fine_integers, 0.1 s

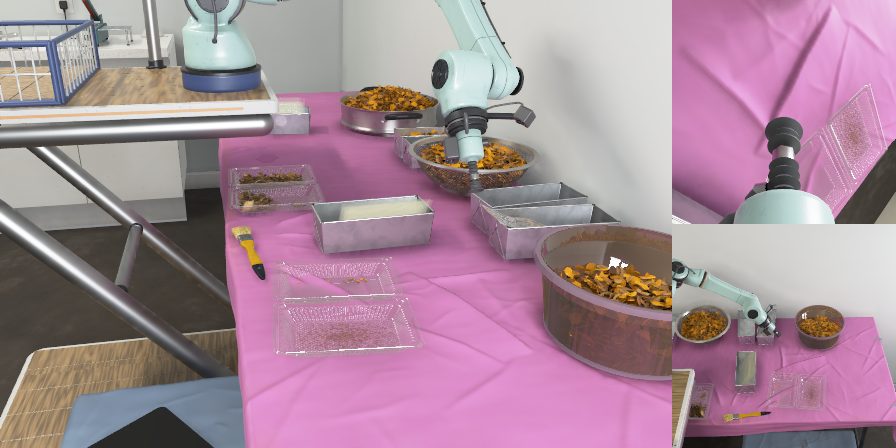R 639 -583 148, -3 -59 -80, -29 -76 57, 40. Camera 246 -1413 479, 18 90 -40, 98 -19 0
63894,-58266,14796,24772,-3831,881,4000

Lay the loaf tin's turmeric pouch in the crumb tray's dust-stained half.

66872,-56650,14734,26353,-3395,632,4000
